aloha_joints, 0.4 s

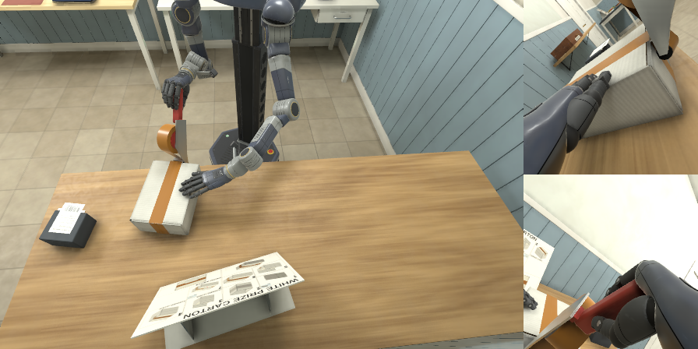R joints 74 -6 -107 124 -39 -41 26, 485 -24 1067, 78 14 -61, 60 8 79, 16, tips 22 25 124, 20 56 125, 4 55 123, -13 53 122, -27 55 110. L joints 33 49 -48 52 82 -55 -64, 656 177 858, 22 -24 -94, -61 72 -33, 30, tips 55 -104 74, 27 -144 96, 4 -154 102, -18 -145 98, -40 -124 84. Torso joints 590. Base. Camera 1036 551 1745, -51 -19 -84, -41 91 3
[0.582, 0.853, -0.838, 0.905, 1.427, -0.960, -1.113, 0.31, 0.055, -0.104, 0.074, 0.027, -0.144, 0.096, 0.004, -0.154, 0.102, -0.018, -0.145, 0.098, -0.040, -0.124, 0.084, 1.288, -0.109, -1.872, 2.168, -0.677, -0.713, 0.459, 0.16, 0.022, 0.025, 0.124, 0.020, 0.056, 0.125, 0.004, 0.055, 0.123, -0.013, 0.053, 0.122, -0.027, 0.055, 0.110, 0.590, 0.000, 0.000, 0.000]

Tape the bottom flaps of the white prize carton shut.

[0.592, 0.887, -0.864, 0.938, 1.378, -1.006, -1.018, 0.20, 0.055, -0.104, 0.074, 0.027, -0.143, 0.098, 0.005, -0.134, 0.119, -0.018, -0.144, 0.099, -0.040, -0.124, 0.084, 1.346, 0.391, -2.140, 2.258, -0.954, -0.886, 1.115, 0.01, 0.023, 0.062, 0.109, 0.019, 0.032, 0.112, 0.004, 0.054, 0.123, -0.013, 0.054, 0.122, -0.027, 0.055, 0.110, 0.590, 0.000, 0.000, 0.000]
